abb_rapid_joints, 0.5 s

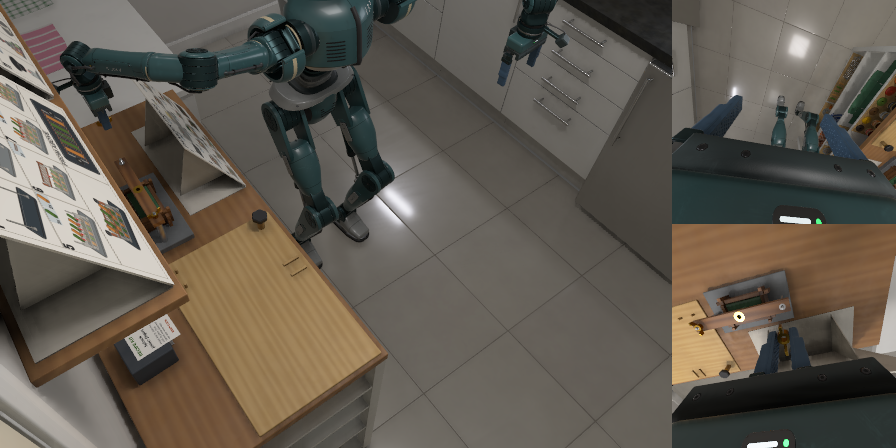R joints 142 55 53 82 62 85 -49, -94 -678 294, 0 0 -100, -99 11 0, 16. L joints 129 26 -119 65 124 -97 32, 540 210 391, 0 0 -100, 0 -100 0, 110. Torso joints 405. Base. Camera 1159 -959 1403, -44 39 -81, 65 76 1
T_ROB_R: MoveAbsJ [141.9,55.2,53.2,81.8,62.2,85.4,-48.6], vmax, fine, tool0;
T_ROB_R: g_MoveTo 16.0;
T_ROB_L: MoveAbsJ [128.6,26.4,-118.6,64.7,124.4,-97.0,31.6], vmax, fine, tool0;
T_ROB_L: g_MoveTo 110.0;
Set_torso [405.4];
Set_base [0.0,0.0,0.0];

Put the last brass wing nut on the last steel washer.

T_ROB_R: MoveAbsJ [139.0,59.2,66.6,86.0,64.6,72.2,-49.7], vmax, fine, tool0;
T_ROB_R: g_MoveTo 0.0;
Set_base [-0.1,0.0,0.0];
